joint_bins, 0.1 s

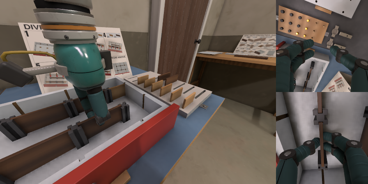R joints 107 43 -97 118 89 -68 87, 359 -45 40, 5 -1 -100, 98 17 5, 0, tips 0 -10 144, 12 7 146, -12 7 146. L joints 107 97 -81 110 -69 94 61, 393 366 234, 0 -1 -100, 91 41 0, 31, tips 0 25 145, 12 -23 147, -12 -23 147. Torso joints 473. Base. Head -30 30. Camera 186 -46 190, 75 -44 -50, -50 -86 0

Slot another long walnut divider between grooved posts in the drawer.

127 128 128 128 127 128 128 0 128 128 128 128 128 128 128 128 128 128 128 128 128 128 128 128 63 128 128 128 128 128 128 128 128 128 128 128 128 128 128 128
